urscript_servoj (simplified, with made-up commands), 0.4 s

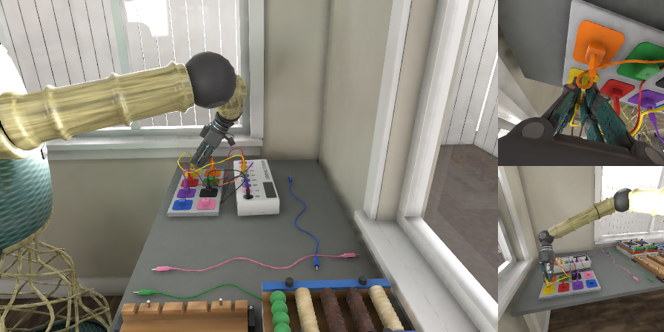R joints 100 7 64 83 -40 -70 -102, 648 198 73, -51 20 -83, -37 -93 0, 11. Torso joints 585. Camera 391 -962 574, 34 85 -41, 93 -38 -2
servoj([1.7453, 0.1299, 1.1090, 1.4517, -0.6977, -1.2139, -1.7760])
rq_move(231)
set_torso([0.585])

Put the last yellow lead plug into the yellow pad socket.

servoj([1.7375, 0.1222, 1.0925, 1.4502, -0.7133, -1.1965, -1.7756])
rq_move(255)
